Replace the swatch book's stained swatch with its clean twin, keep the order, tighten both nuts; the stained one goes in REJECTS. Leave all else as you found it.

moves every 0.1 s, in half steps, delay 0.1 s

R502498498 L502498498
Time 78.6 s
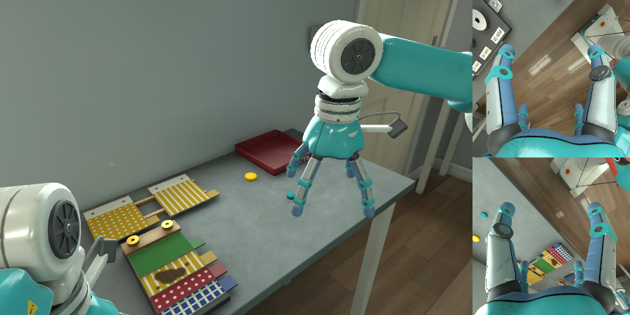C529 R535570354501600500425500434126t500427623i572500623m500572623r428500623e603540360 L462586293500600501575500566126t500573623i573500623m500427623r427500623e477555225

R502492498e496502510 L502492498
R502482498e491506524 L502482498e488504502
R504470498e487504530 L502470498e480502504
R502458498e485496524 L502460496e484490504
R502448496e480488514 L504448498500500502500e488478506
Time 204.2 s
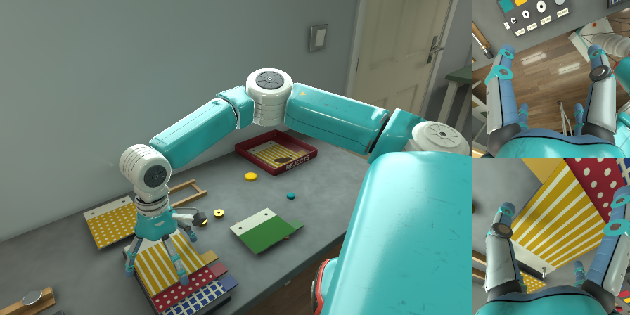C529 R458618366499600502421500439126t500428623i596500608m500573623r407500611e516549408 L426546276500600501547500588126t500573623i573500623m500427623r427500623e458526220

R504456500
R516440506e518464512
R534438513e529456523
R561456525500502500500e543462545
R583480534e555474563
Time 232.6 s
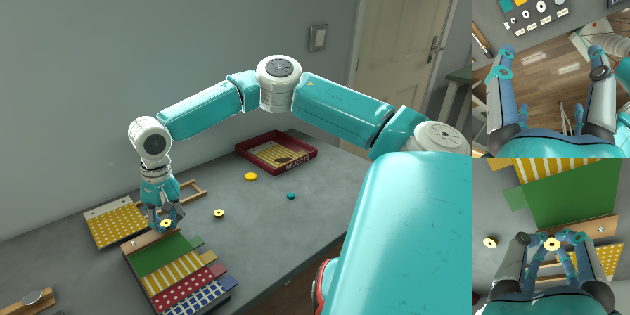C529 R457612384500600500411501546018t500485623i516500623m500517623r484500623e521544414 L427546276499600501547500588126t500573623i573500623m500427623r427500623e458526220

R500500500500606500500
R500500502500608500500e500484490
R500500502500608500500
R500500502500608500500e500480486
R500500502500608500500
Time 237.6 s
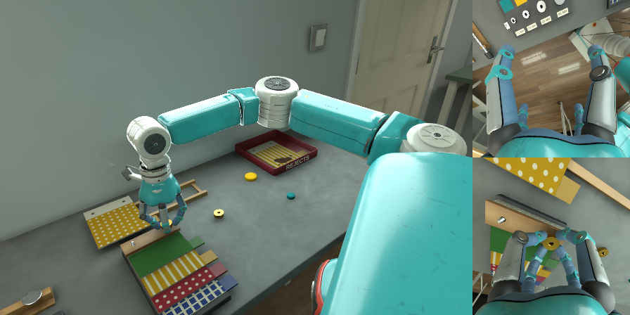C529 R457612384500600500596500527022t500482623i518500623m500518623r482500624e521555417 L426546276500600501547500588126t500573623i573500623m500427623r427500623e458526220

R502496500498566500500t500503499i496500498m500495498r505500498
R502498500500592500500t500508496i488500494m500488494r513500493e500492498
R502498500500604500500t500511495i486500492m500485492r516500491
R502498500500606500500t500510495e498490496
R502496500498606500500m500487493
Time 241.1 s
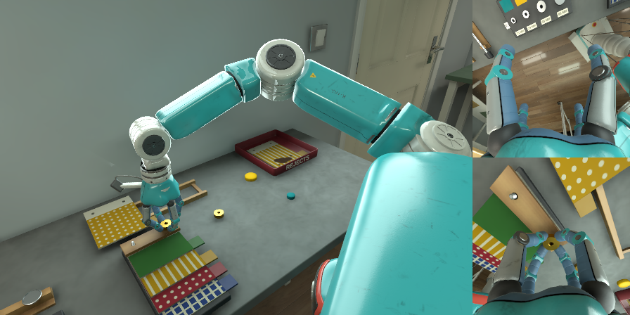C529 R457613384500600500567500574019t500484623i516500623m500516623r484500623e521535409 L426546276500600501547500588126t500573623i573500623m500427623r427500623e458526220

R502496500502410500500t500498500i502500500m500502500r498500500
R502498498500394500500t500497499i503500499m500503499r497500499
R502498500500392500500t500497500i503500500m500503500r497500500
R500496500500392500500t500497500r497500500e500516510
R502496498500392500500
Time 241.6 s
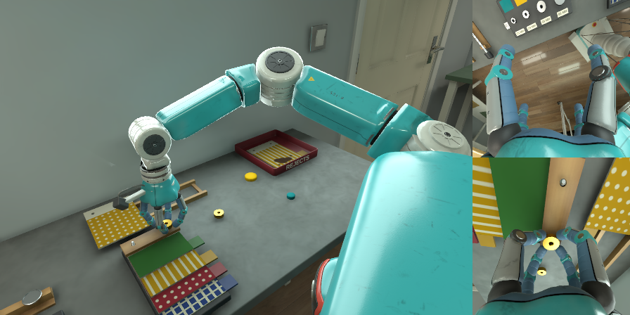C529 R457613384500600500476500597027t500479623i520500623m500520623r480500623e521540412 L426546276500600501547500588126t500573623i573500623m500427623r427500623e458526220

R502498496500392500500t500499500i501500500m500501500
R502500500502392500500i501500500m500501500e502514508
R500496500500392502500m500501500
R502496498500392500500
R502498500502392500500m500501500e500514506
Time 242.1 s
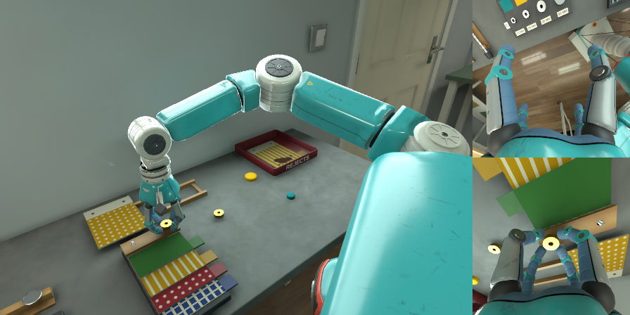C529 R457612384500600500408500540030t500478623i521500623m500521623r479500623e521544414 L426546276500600501547500588126t500573623i573500623m500427623r427500623e458526220

R502498500500392500500
R502496498500392500500e500510504
R502496500500392500500
R502496500502392500500
R502498500500392500500e502512506
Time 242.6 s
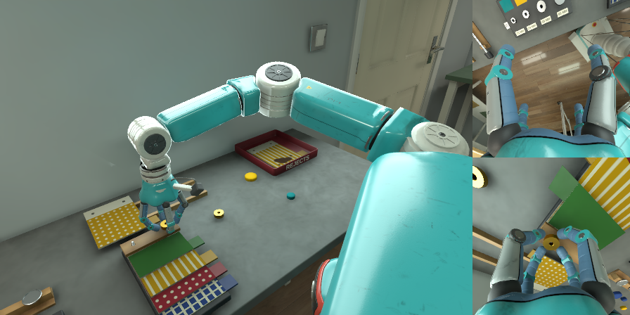C529 R457612384500600500418500442030t500478623i522500623m500522623r478500623e521547416 L426546276500600501547500588126t500573623i573500623m500427623r427500623e458526220

R502498498500392500500
R500498498500392502500
R500498498500392502500e500506502
R502496500502392500500
R502496500502392500500
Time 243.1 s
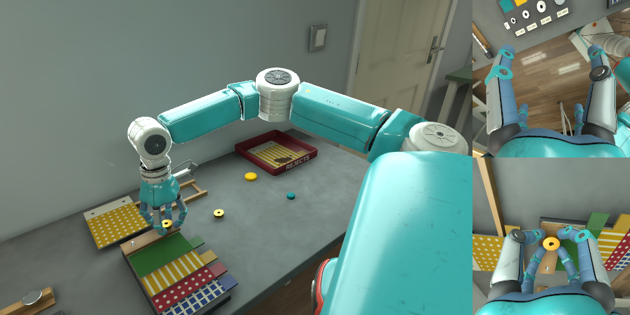C529 R457612384500600500507500400030t500478623i522500623m500522623r478500623e521551417 L426546276500600501547500588126t500573623i573500623m500427623r427500623e458526220

R502498498500392500500
R502498498500392500500e500508502
R502498498500392500500
R502496500500392502500
R502498500500392502500e500504502
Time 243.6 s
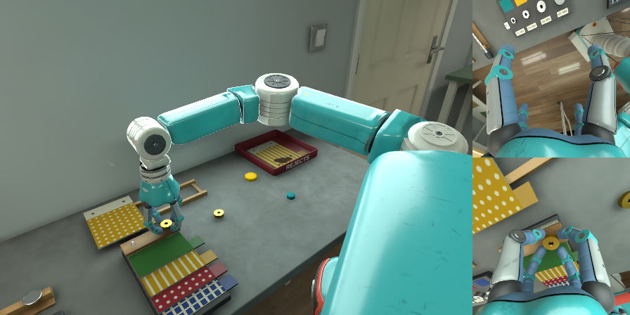C529 R457613384500600500593500463030t500478623i522500623m500522623r478500623e521554418 L426546276500600501547500588126t500573623i573500623m500427623r427500623e458526220

R502496500500392500500
R502496498502400500500
R502496498500438502500
R502498500500478500500
R500498500500496500500
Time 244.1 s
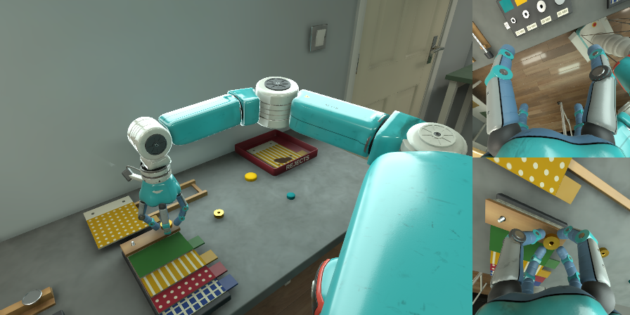C529 R457612384500600500595500531030t500478623i522500623m500522623r478500623e521555418 L426546276500600501547500588126t500573623i573500623m500427623r427500623e458526220

hold
Rt500504500i496500500m500496500r505500500
R502496500500504500500t500505500i495500500m500495500r506500500
R502496500500508500500t500505500i495500500
R502496500500518500500t500505500i495500500m500495500r506500500
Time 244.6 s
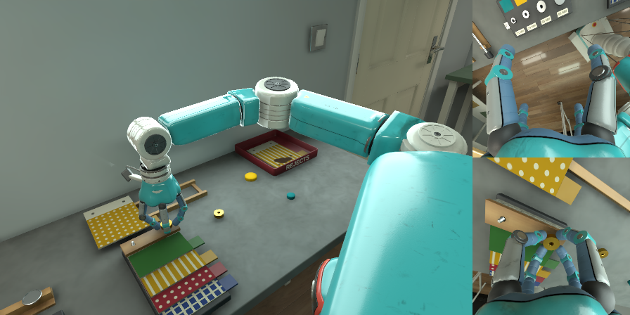C529 R457613384500600500596500529024t500482623i519500623m500519623r482500624e521555418 L426546276500600501547500588126t500573623i573500623m500427623r427500623e458526220

R502496500500534500500t500501500i499500500m500495500r501500499
R502498500500566500500t500504498i494500497m500495498r507500497e502494500
R502498500500592500500t500509495i486500493m500488493r514500492
R502498498500604500500t500514492i480500489m500482489r521500488e498490496
R502496498500606500500m500482489r521500488
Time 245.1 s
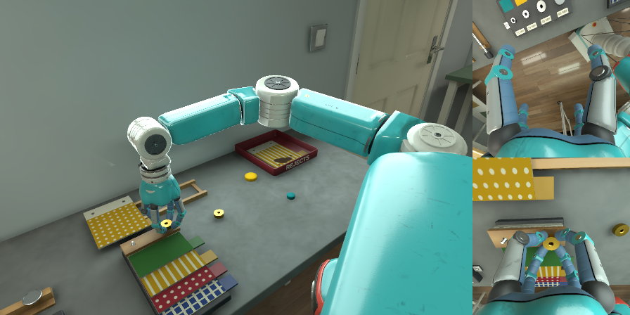C529 R457613384500600500596500473019t500484623i517500623m500516623r484500623e521554418 L426546276500600501547500588126t500573623i573500623m500427623r427500623e458526220

R502496500500606500500m500482490r520500489
R502496500500606500500e502488498
R502496500500608500500
R502496498500608500500
R502496498498606500500e500492498
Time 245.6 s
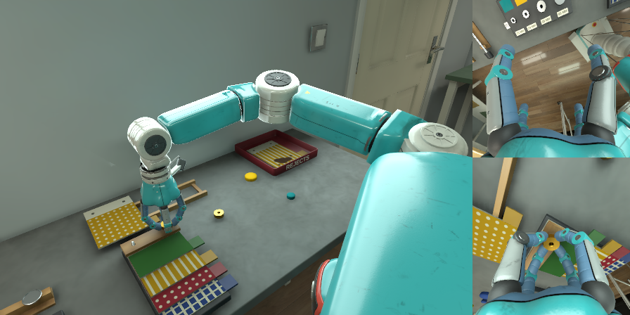C529 R457613384500600500528500404019t500484623i516500623m500516622r484500623e521552417 L426546276500600501547500588126t500573623i573500623m500427623r427500623e458526220

R502496498498606500500
R502496498500608500500e502484496
R502496498500606500500
R502496498500606500500
R502496498498606500500
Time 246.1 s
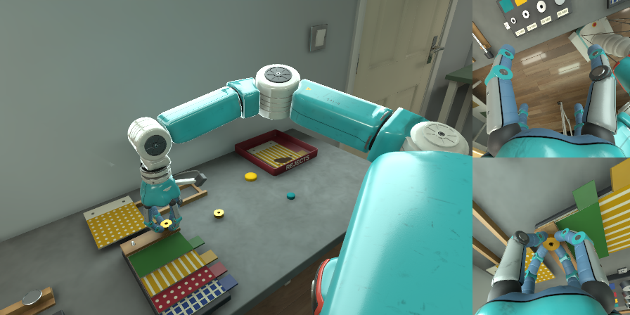C529 R457613384500600500434500425019t500484623i516500623m500516622r484500623e521549416 L426546276500600501547500588126t500573623i573500623m500427623r427500623e458526220

R502496498498606500500e498488494
R502496498500608500500
R502496498500608500500
R502496498500606500500e502484494
R502496498500606500500
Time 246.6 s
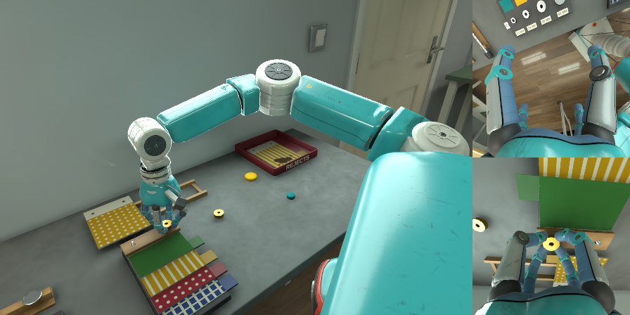C529 R457613384500600500401500517019t500484622i516500623m500516622r484500623e521546415 L426546276500600501547500588126t500573623i573500623m500427623r427500623e458526220

R502496498500606500500e502482492
R502496500498606500500
R502496500500606500500
R500496500500608500500e500484490
R502496500500608502500
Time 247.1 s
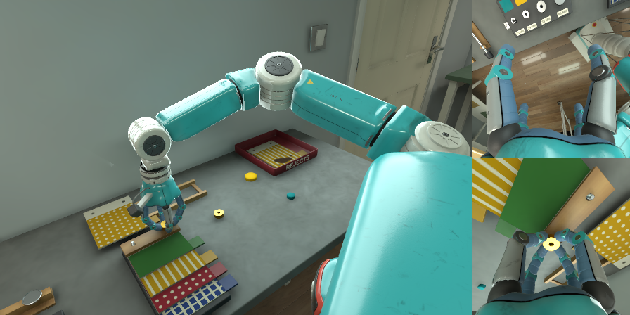C529 R457613384501600500461500592019t500484622i516500623m500516622r484500623e521542413 L426546276500600500547500588126t500573623i573500623m500427623r427500623e458526220

R502496500500606502500
R502496500500606500500e500480486
R502496500500608500500
R502496500500600500500
R502496500500562500500
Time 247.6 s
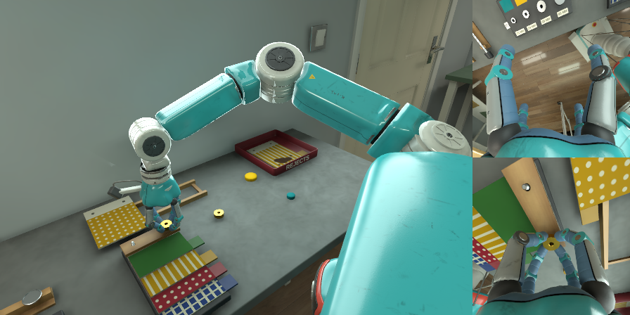C529 R457613384500600500557500582019t500484623i516500623m500516622r484500623e521537410 L426546276500600501547500588126t500573623i573500623m500427623r427500623e458526220

R502496500500522500500
hold
hold
R502496500500490500500t500507497i490499495m500491496r510499495
R502496500500476500500t500501500i499500500m500499500r501500500e500500500
